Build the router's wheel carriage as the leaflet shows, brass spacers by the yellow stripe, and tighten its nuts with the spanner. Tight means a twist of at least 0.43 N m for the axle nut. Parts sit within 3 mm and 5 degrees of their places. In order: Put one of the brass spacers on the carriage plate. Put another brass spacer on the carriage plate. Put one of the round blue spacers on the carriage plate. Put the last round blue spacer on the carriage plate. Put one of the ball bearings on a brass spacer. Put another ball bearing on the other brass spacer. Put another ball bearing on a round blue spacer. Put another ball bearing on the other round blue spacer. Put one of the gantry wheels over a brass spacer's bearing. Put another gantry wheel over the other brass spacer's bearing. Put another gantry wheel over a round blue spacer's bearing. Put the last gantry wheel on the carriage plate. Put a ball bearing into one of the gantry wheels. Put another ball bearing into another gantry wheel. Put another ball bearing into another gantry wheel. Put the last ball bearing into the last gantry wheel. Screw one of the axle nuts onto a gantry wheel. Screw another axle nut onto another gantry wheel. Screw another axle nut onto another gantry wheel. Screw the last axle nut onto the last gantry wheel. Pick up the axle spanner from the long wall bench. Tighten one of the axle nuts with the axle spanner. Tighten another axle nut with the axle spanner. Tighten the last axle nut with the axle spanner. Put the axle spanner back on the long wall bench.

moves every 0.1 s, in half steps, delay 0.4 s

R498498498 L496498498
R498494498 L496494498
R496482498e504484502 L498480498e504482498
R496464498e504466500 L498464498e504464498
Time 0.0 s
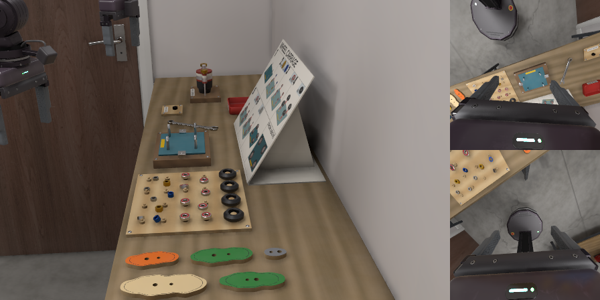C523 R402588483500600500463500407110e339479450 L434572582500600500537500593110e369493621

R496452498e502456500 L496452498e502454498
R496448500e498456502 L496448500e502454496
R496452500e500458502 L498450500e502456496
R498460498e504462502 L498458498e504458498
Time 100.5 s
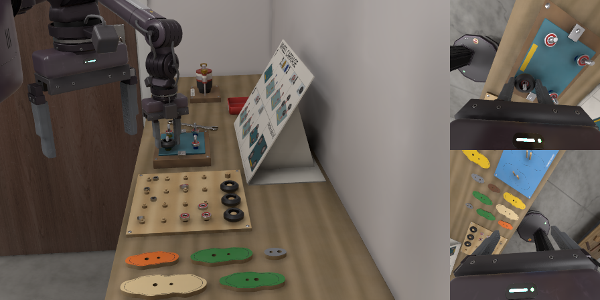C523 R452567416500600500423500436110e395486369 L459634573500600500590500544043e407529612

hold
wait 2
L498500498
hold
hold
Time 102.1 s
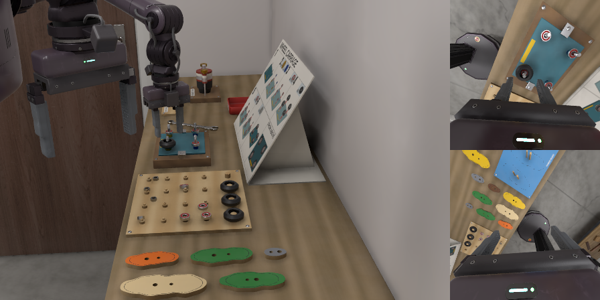C523 R451567416500600500423500436110e395486369 L461624570500600499589500545050e407528612

L570498407500490498500
L570506409498490498500e576504412
L568516413498490498500
L555532430500492500500
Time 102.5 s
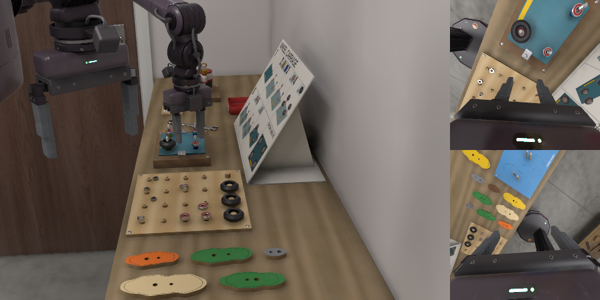C523 R452567416500600500423499436110e395486369 L477622551500600500586500552050e429526600

L539548449500492500500
L522550474500494498500
L507540491
L498522500
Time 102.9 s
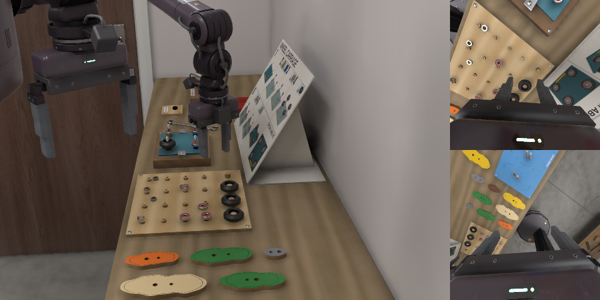C523 R452567416500600500423500436110e395486369 L493624531500600500581500558050e446527581

hold
hold
hold
L500514502
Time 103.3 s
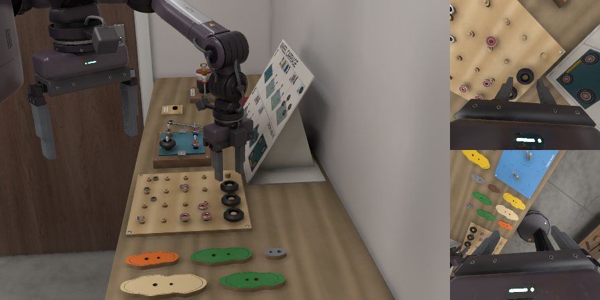C523 R452567415500600500423500436110e395486368 L499634523500600500579500561050e451533571

L500528504
L498530502
L498522500
L496512500
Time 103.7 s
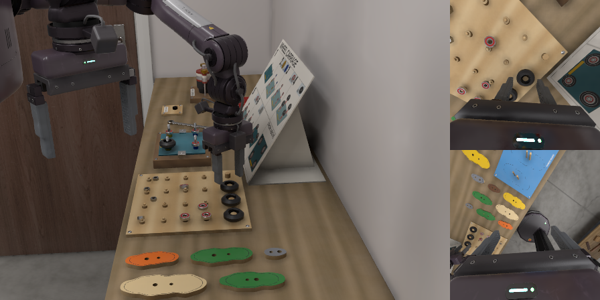C523 R452567415500600500423500436110e395486368 L499635523500600500579500561050e451534571

hold
hold
L498498502500498500486
hold
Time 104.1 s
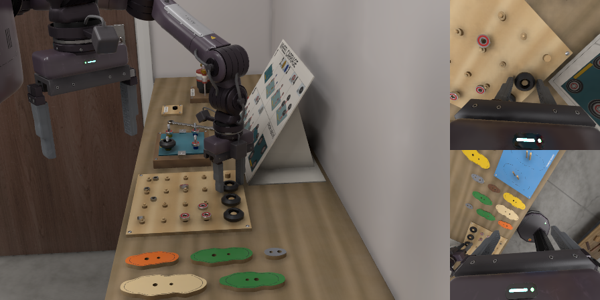C523 R452567415500600500423500436110e395486368 L499641524500600500579500561050e451537569

L498498500500500500500
hold
hold
hold
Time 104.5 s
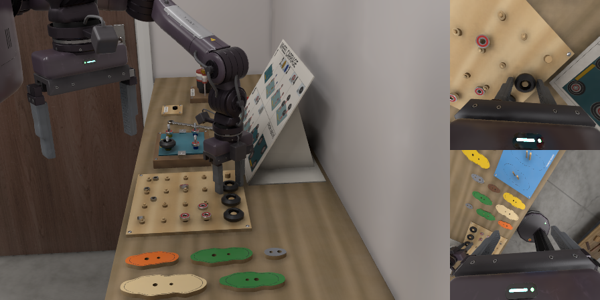C523 R452567415500600500423500436110e395486368 L499642524500600500579500562050e451537569

hold
L498500502500500500504
hold
hold
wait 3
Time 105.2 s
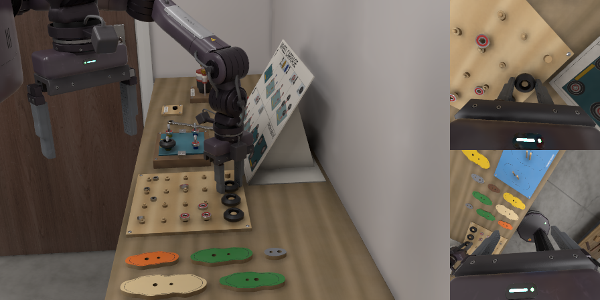C523 R452567415500600500423500436110e395486368 L499642524500600500579500562043e451537569

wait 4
L496500502
hold
hold
hold
L498474502
L496446504e497468512
L491424515e496456522
L480420529
L467432550
L457452573
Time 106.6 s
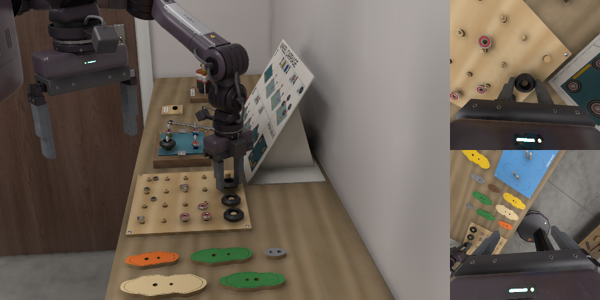C523 R452567415500600500423500436110e395486368 L499638524500600500579500562043e451537570

L448472590
L445488598
L441496600e431490571
L441500600
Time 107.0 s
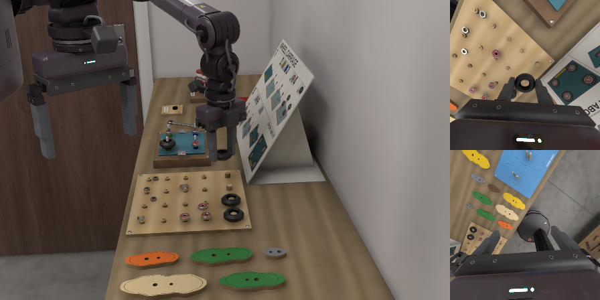C523 R452567415500600500423500436110e395486368 L494623532500600500579500562043e447528579

L441500598
L441498598
L441498600
L441500600
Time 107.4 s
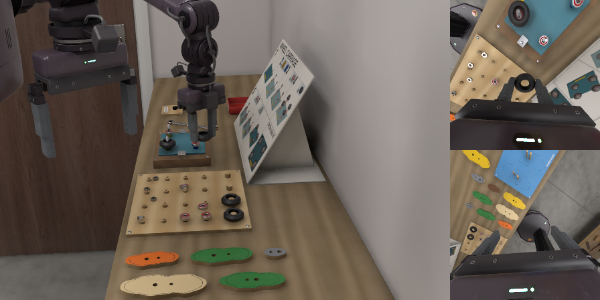C523 R452567416500600500423500436110e395486368 L482621554500600500579500562043e432525597

L444502594
L448504586
L457508571
L468512554
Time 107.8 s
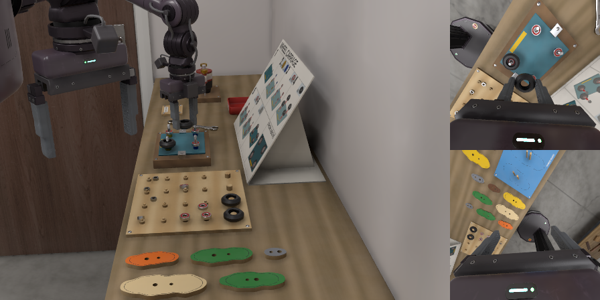C523 R452567416500600500423500436110e395486369 L469621576500600500579500562043e412526610

L480514531
L491516513
L496510502
hold
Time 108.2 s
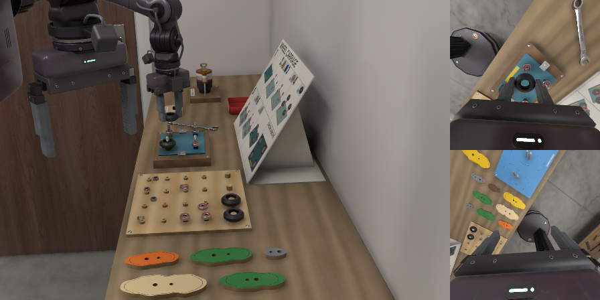C523 R451567416500600500423500436110e395486369 L459622593500600500579500562043e395528615

hold
hold
hold
hold
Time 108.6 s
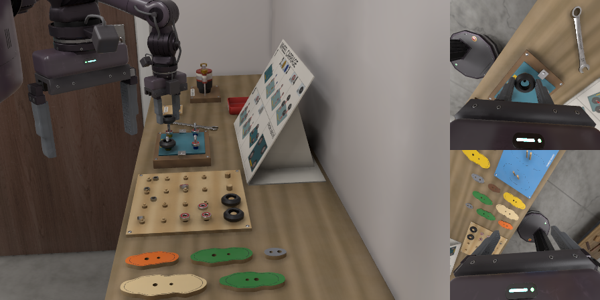C523 R452567416500600500423500436110e395486369 L458625597500600500579500562043e392529615

L500496496
hold
hold
hold
L498502498
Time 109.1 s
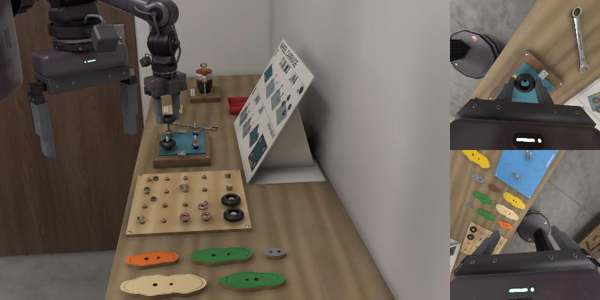C523 R452567416500600500423500436110e395486369 L457625597500600500579500562043e392529616

L498508498
L498510498
L498510498
L498514498
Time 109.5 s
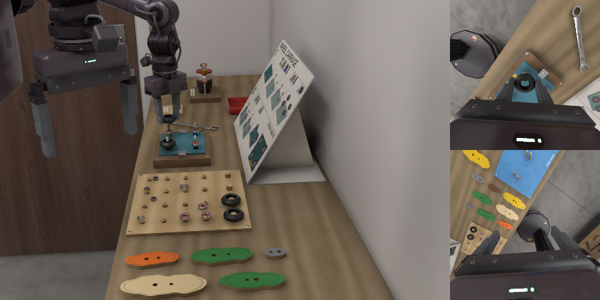C523 R452567416500600500423500436110e395486369 L458625596500600500579500562043e392529615

L498520498
L498522498
L498522498
L498516498
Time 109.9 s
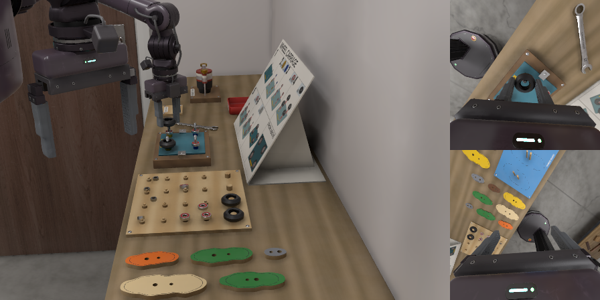C523 R452567416500600500423500436110e395486369 L458628596500600500579500562043e393529615

L498510498
hold
hold
hold
